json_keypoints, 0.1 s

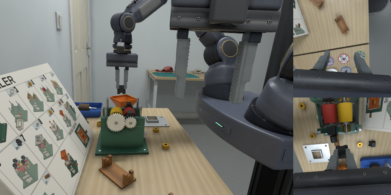R 469 -160 189, 0 0 -100, 100 -1 0, 17. L 374 331 292, 0 0 -100, -96 27 0, 60. Base. Camera 490 553 345, -16 -95 -27, -99 15 6
{"right": {"points": [469.3, -159.6, 309.0, 450.7, -159.7, 189.0, 487.5, -159.9, 188.9]}, "left": {"points": [374.1, 330.8, 412.5, 335.4, 341.5, 292.6, 412.0, 319.9, 292.4]}, "base": [0.0, 0.0, 0.000]}

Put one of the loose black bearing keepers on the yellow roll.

{"right": {"points": [480.1, -129.8, 317.3, 469.9, -129.6, 197.3, 489.9, -129.7, 197.3]}, "left": {"points": [374.1, 331.0, 412.4, 335.5, 341.7, 292.5, 412.0, 320.1, 292.3]}, "base": [-0.1, 0.0, 0.000]}
